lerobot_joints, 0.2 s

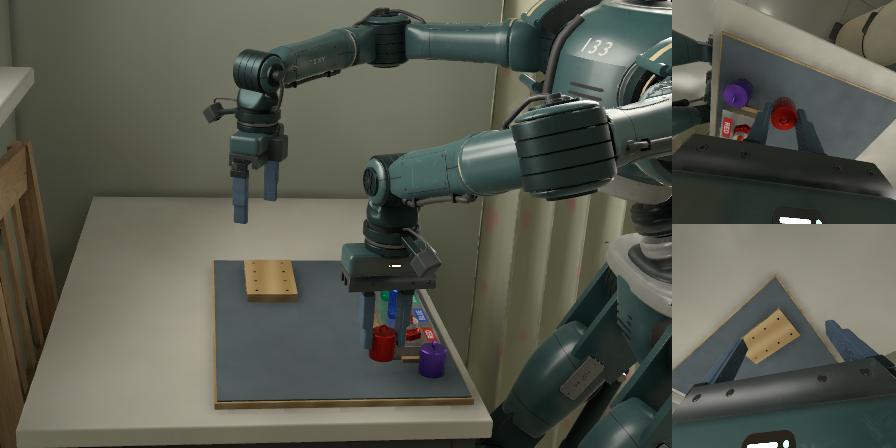R joints 85 36 -90 81 -93 86 -110, 538 -196 119, 0 0 -100, -43 -90 0, 110. L joints 95 43 -115 115 -96 68 -12, 394 167 65, 0 0 -100, 99 11 0, 32. Torso joints 357. Base. Camera 625 1305 622, -13 -93 -33, -99 12 5
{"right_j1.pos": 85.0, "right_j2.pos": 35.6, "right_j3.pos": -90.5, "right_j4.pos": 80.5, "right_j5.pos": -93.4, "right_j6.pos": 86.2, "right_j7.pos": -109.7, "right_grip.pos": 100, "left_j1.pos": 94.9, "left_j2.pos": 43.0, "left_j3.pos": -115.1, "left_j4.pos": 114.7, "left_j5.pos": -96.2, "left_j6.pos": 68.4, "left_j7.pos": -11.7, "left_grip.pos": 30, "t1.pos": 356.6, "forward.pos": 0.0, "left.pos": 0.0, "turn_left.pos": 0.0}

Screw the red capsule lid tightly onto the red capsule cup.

{"right_j1.pos": 84.9, "right_j2.pos": 35.6, "right_j3.pos": -90.5, "right_j4.pos": 80.4, "right_j5.pos": -93.5, "right_j6.pos": 86.1, "right_j7.pos": -109.8, "right_grip.pos": 100, "left_j1.pos": 98.7, "left_j2.pos": 40.6, "left_j3.pos": -112.2, "left_j4.pos": 118.3, "left_j5.pos": -91.8, "left_j6.pos": 72.4, "left_j7.pos": 1.9, "left_grip.pos": 14, "t1.pos": 357.3, "forward.pos": 0.0, "left.pos": 0.0, "turn_left.pos": 0.0}
